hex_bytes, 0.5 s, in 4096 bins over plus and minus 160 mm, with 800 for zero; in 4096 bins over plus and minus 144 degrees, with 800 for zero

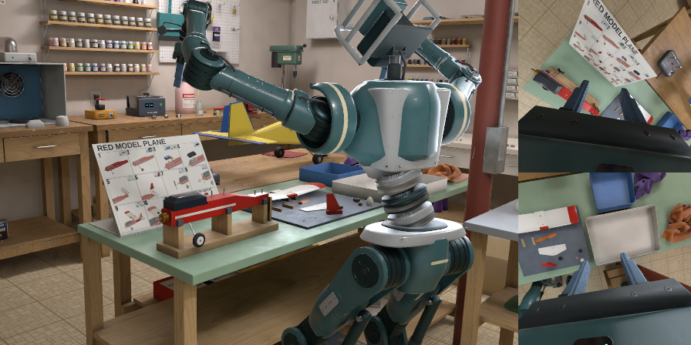R 479 58 2078, -11 94 33, 69 -17 71, 56. L -230 52 1654, -24 94 26, 24 -21 95, 56. Base. Camera 517, 0 19 98, 100 -2 0

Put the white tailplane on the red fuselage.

8008008008008008007DE8008008008008008007E17E56537B2
